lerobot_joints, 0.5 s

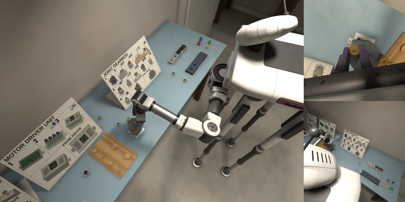R joints -94 100 79 101 78 100 150, 605 334 968, -1 0 -100, -36 93 0, 22. Torso joints 581. Base. Camera 371 776 1968, 19 -49 -85, -94 -35 -1
{"j1.pos": -93.6, "j2.pos": 99.6, "j3.pos": 78.7, "j4.pos": 100.7, "j5.pos": 78.2, "j6.pos": 99.7, "j7.pos": 149.8, "grip.pos": 20, "t1.pos": 580.6, "forward.pos": 0.0, "left.pos": 0.0, "turn_left.pos": 0.0}

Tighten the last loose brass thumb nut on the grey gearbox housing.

{"j1.pos": -93.5, "j2.pos": 99.5, "j3.pos": 78.6, "j4.pos": 100.8, "j5.pos": 78.3, "j6.pos": 99.8, "j7.pos": 151.9, "grip.pos": 34, "t1.pos": 580.6, "forward.pos": 0.0, "left.pos": 0.1, "turn_left.pos": 0.0}
